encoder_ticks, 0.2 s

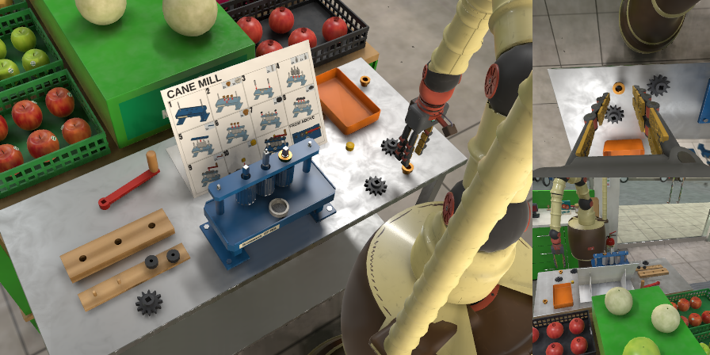R joints 40 19 46 97 2 17 -40, 385 -292 86, 0 1 -100, 3 100 1, 47. Torso joints 312. Base. Camera -171 591 1233, 48 -36 -80, -56 -83 3
2502,2269,2573,3154,2073,2246,1589,47,312,0,0,2048

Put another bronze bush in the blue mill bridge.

2507,2300,2584,3133,2055,2221,1601,47,312,0,0,2048
